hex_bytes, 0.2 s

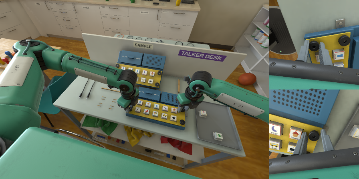R 260 520 303, 0 100 -1, 98 0 20, 33. L -28 517 308, 0 100 -1, 59 0 81, 24. Base. Camera 571, 0 76 65, 100 0 0

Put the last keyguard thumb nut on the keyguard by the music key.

800800800800800800B3D80080182380580496FEA7800800800
